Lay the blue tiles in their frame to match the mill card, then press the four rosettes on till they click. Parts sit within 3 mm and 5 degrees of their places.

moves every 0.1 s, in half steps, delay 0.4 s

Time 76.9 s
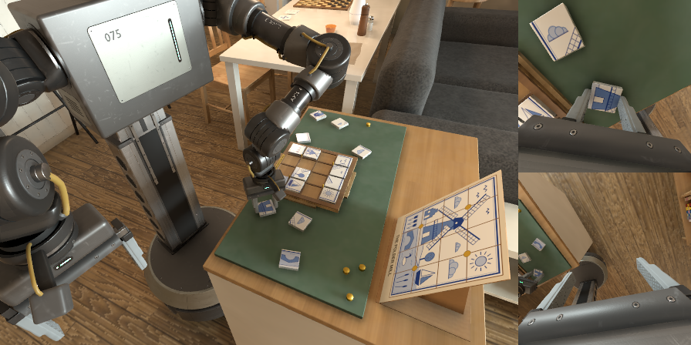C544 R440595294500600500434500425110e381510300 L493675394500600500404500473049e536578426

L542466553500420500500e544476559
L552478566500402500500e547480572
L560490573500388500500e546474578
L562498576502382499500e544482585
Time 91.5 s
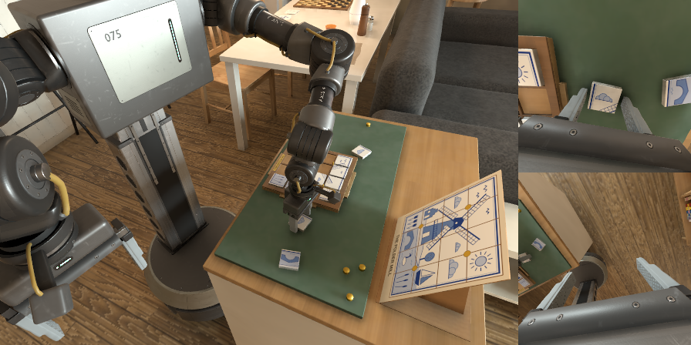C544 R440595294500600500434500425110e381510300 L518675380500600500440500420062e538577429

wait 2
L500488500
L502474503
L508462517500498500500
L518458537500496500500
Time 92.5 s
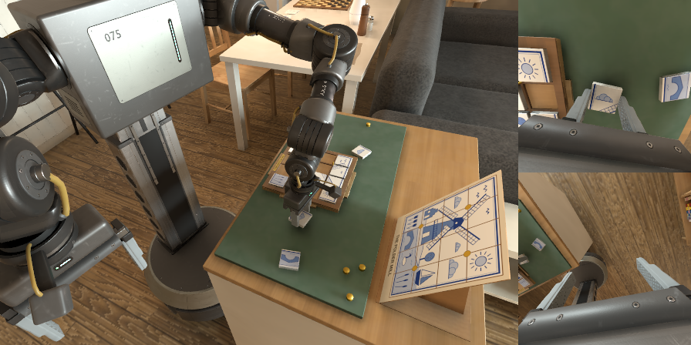C544 R440595294500600500434500425110e381510300 L518671382500600500440500420049e540574430

L561500634501490502500
L561500632500488500500
L562500633500488500500
L560500630500490500500
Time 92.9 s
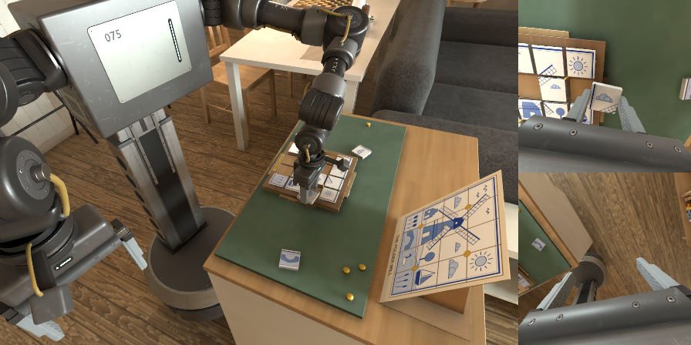C544 R440595294500600500434500425110e381510300 L527665399500600500445500417049e549569445

L553502618500490500500
L544504599500492500500e497488600
L535508574502494499500
L526510551502496499500
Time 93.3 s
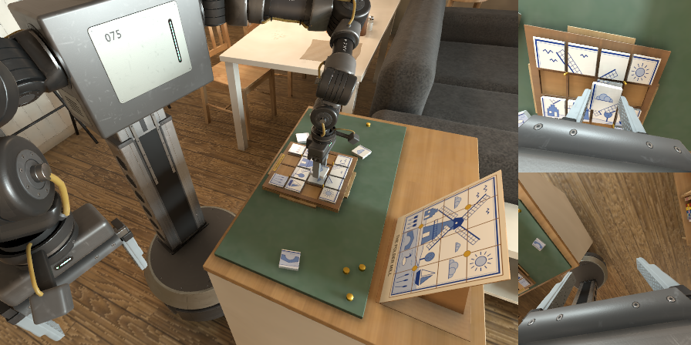C544 R440595294500600500434500425110e381510300 L538665424500600500451500413049e556567472

L514510529
L506506515
hold
hold
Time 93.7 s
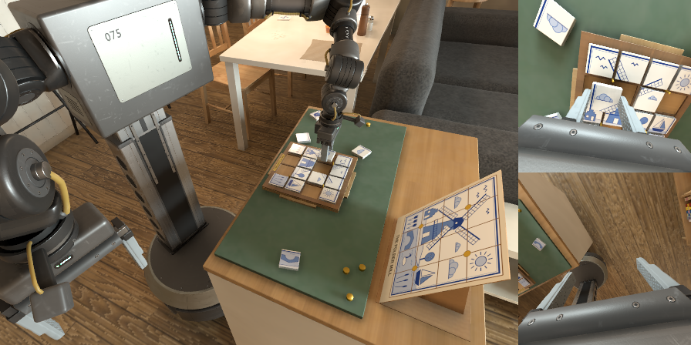C544 R440595294500600500434500425110e381510300 L546666442500600500455500411049e556565492

hold
L500500500
hold
hold
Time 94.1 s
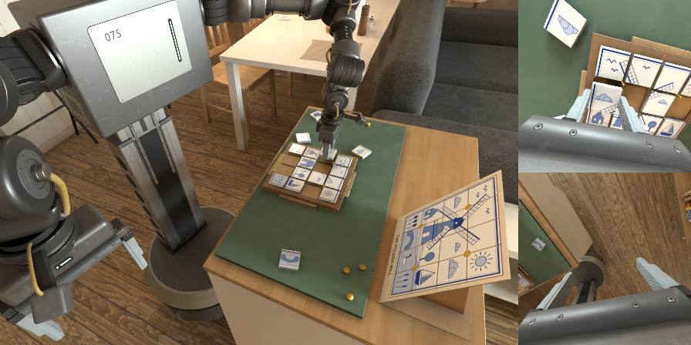C544 R440595294500600500434500425110e381510300 L548667445500600500456500410049e555566496

L500510500
L502522499
L502528499
L500522500
L500514500
L500508500500500500510
L500502500500500500508
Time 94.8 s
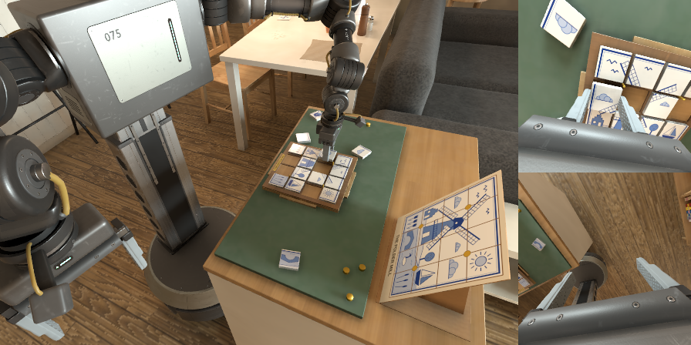C544 R440595294500600500434500425110e381510300 L548670445500600500456500410049e555567496

hold
hold
hold
hold
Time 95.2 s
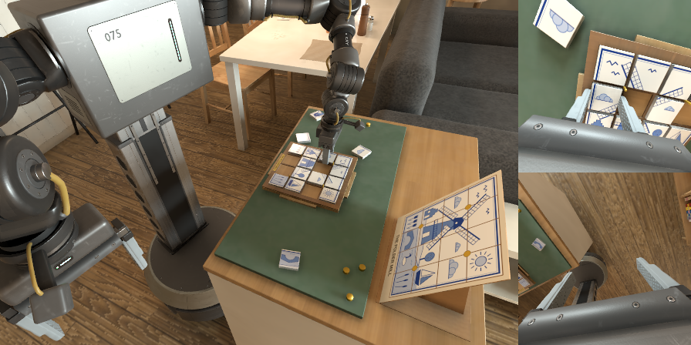C544 R440595294500600500434500425110e381510300 L548673445500600500456500410049e555569495

hold
hold
L500488500
L501476504500500500505
L500462520500504500500
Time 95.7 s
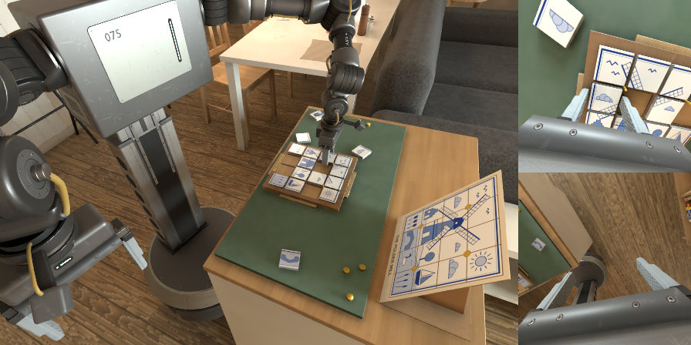C544 R440595294500600500434500425110e381510300 L548673445500600500456500410057e555569495

L500462543500510500500
L501472572500518500500
L502488599498526501500
L504496625500532500500
L504500642500534500500
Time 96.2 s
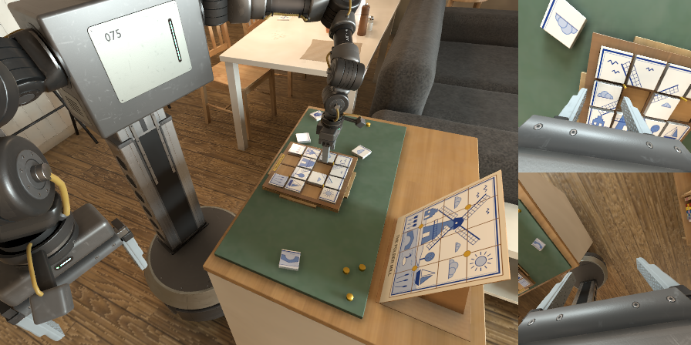C544 R440595294500600500434500425110e381510300 L548669446500600500455500411062e555567497

L505500646500536500500
L503500648500536500500
L502500646500538500500
L502500643500538500500
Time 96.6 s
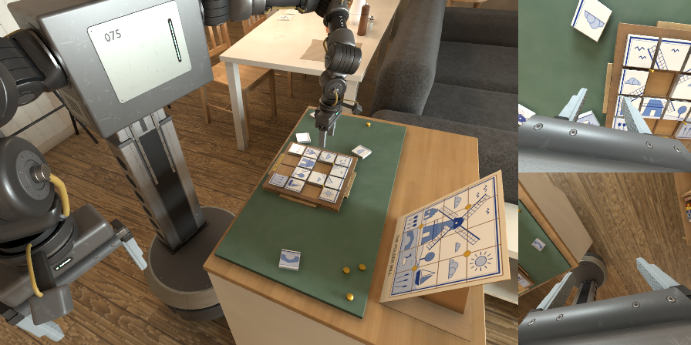C544 R440595294500600500434500425110e381510300 L548665459500600500444500417062e550563515

L504504629500534500500
L503506608500528500500
L502510579502520499500
L502510549500512500500
